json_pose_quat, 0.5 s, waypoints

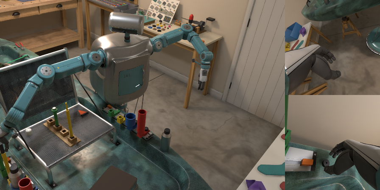R 197 -867 27, 0 0 -100, -39 -92 0, 41, tips 15 19 125, 23 75 126, 7 75 125. L 364 459 66, -24 20 -95, -73 61 31, 40, tips 15 -19 124, 24 -74 125, 6 -74 126. Base. Camera 1374 -949 1066, -63 54 -55, 62 79 6
{"right": {"position": [0.197, -0.867, 0.027], "rotation": [0.001, -0.980, 0.198, 0.000], "gripper": 0.041, "thumb": [0.015, 0.019, 0.125], "index": [0.023, 0.075, 0.126], "middle": [0.007, 0.075, 0.125]}, "left": {"position": [0.364, 0.459, 0.066], "rotation": [0.067, 0.419, -0.894, -0.143], "gripper": 0.040, "thumb": [0.015, -0.019, 0.124], "index": [0.024, -0.074, 0.125], "middle": [0.006, -0.074, 0.126]}, "base": [0.000, 0.000, 0.000]}

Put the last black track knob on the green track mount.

{"right": {"position": [0.196, -0.866, -0.003]}, "left": {"thumb": [0.016, -0.020, 0.124], "middle": [0.006, -0.073, 0.125]}}
